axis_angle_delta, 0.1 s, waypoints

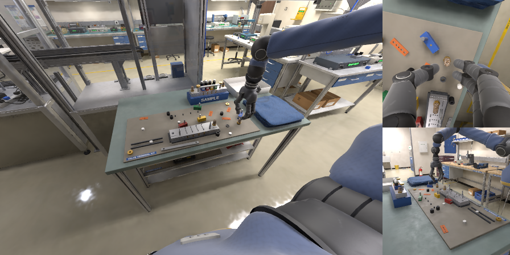R 627 -526 90, 0 0 -100, -100 -7 0, 30, tips 0 -27 176, 15 26 178, -15 26 178. Base. Head -19 44. Camera 132 -35 586, 68 -23 -70, -33 -95 0

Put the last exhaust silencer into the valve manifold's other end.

position: 0.0 0.0 -2.0; rotation: 0.13 -0.93 -0.34 0.2; gripper: 3.0; thumb: 0.0 0.0 0.0; index: 0.0 0.0 0.0; middle: 0.0 0.0 0.0
base: 0.0 0.0 0.0
head: -1.0 0.0
